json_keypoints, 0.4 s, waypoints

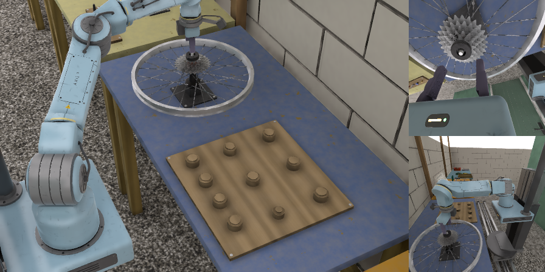R 586 397 1007, 1 -1 -100, -25 -97 0, 60. Base. Camera -16 -909 1949, 33 66 -67, 89 -45 -1
{"arm": {"points": [585.1, 398.0, 1127.0, 596.6, 436.0, 1006.9, 576.4, 358.7, 1007.1]}, "base": [0.0, 0.0, 0.000]}

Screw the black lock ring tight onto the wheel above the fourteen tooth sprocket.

{"arm": {"points": [569.3, 387.4, 1165.2, 580.1, 424.9, 1044.9, 560.0, 347.6, 1045.6]}, "base": [0.0, 0.1, 0.000]}
